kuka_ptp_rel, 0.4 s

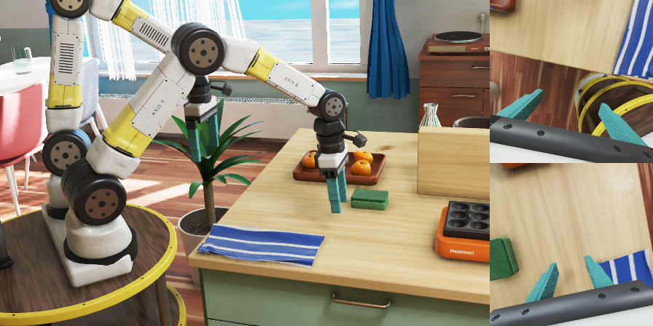R joints -4 37 -13 89 -6 49 43, 669 -237 84, 7 -6 -100, -72 -69 -1, 52. L joints -14 6 -2 124 -11 52 -28, 449 108 171, 0 -1 -100, -72 -69 0, 110. Camera -136 -1561 812, 36 86 -36, 91 -41 -8

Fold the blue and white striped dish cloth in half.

R: PTP_REL {A1 5.30, A2 -7.01, A3 -0.53, A4 12.17, A5 0.33, A6 -4.29, A7 -6.06}
R: GRIP(37.3)
